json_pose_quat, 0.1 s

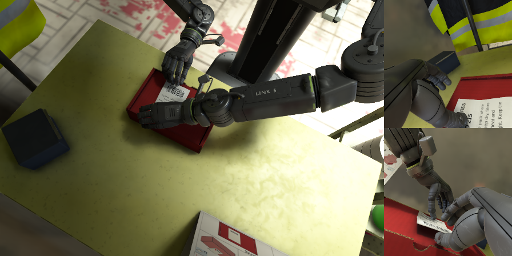R 463 -149 99, 72 25 -65, 69 -15 71, 19, tips 12 23 104, 17 54 105, 3 54 105, -11 54 102, -23 57 92. L 580 -155 98, -2 -46 -89, -66 67 -34, 50, tips 15 -9 105, 18 -72 105, 3 -71 106, -10 -73 102, -23 -74 92. Base. Camera 786 29 730, -33 -11 -94, -51 86 8
{"right": {"position": [0.463, -0.149, 0.099], "rotation": [0.175, 0.653, 0.630, 0.382], "gripper": 0.019, "thumb": [0.012, 0.023, 0.104], "index": [0.017, 0.054, 0.105], "middle": [0.003, 0.054, 0.105], "ring": [-0.011, 0.054, 0.102], "little": [-0.023, 0.057, 0.092]}, "left": {"position": [0.580, -0.155, 0.098], "rotation": [0.094, 0.338, -0.910, 0.220], "gripper": 0.050, "thumb": [0.015, -0.009, 0.105], "index": [0.018, -0.072, 0.105], "middle": [0.003, -0.071, 0.106], "ring": [-0.010, -0.073, 0.102], "little": [-0.023, -0.074, 0.092]}, "base": [0.000, 0.000, 0.000]}

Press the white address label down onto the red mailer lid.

{"right": {"position": [0.453, -0.150, 0.099], "rotation": [0.174, 0.654, 0.630, 0.381], "gripper": 0.018, "thumb": [0.013, 0.024, 0.104]}, "left": {"position": [0.580, -0.157, 0.091], "rotation": [0.093, 0.337, -0.910, 0.224], "gripper": 0.054, "thumb": [0.010, -0.005, 0.105], "middle": [0.003, -0.072, 0.106], "ring": [-0.010, -0.072, 0.102]}}
